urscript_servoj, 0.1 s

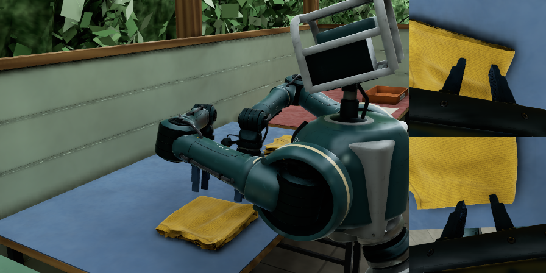R joints 107 34 -98 130 -80 71 94, 315 -47 860, 3 20 -98, 1 -98 -20, 38. L joints 100 -4 -96 69 101 -98 -108, 456 -51 858, -4 19 -98, 0 -98 -19, 38. Torso joints 247. Base. Camera -241 963 1354, 53 -80 -27, -83 -55 -2
servoj([1.8740, 0.5972, -1.7091, 2.2604, -1.4034, 1.2412, 1.6410]) # right
rq_move(168) # right
servoj([1.7450, -0.0640, -1.6807, 1.2070, 1.7589, -1.7120, -1.8814]) # left
rq_move(168) # left
set_torso([0.247])
set_base([0.000, 0.000, 0.0000])

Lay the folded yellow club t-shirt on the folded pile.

servoj([1.8470, 0.7180, -1.7171, 2.2994, -1.4019, 1.2318, 1.5558]) # right
servoj([1.7339, -0.1606, -1.6913, 1.1077, 1.7324, -1.7183, -1.8828]) # left
